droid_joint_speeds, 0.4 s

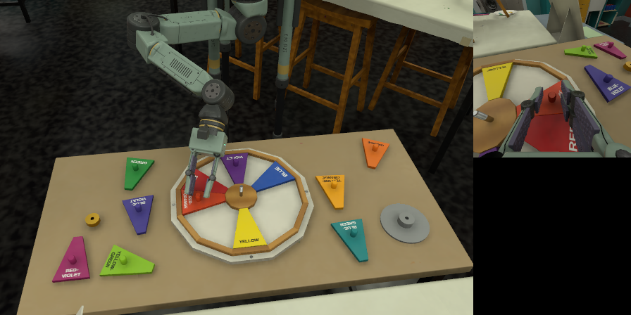R joints 59 100 -91 113 -136 61 76, 885 -34 52, 83 -7 -56, -9 -100 0, 32. Torso joints 587. Base. Camera 1513 144 830, -69 -9 -72, -14 99 0

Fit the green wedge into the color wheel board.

[0.39, 0.15, 0.17, -0.03, 0.64, -0.53, -0.79, 0.73, 0.003, 0.000, 0.000, 0.000]
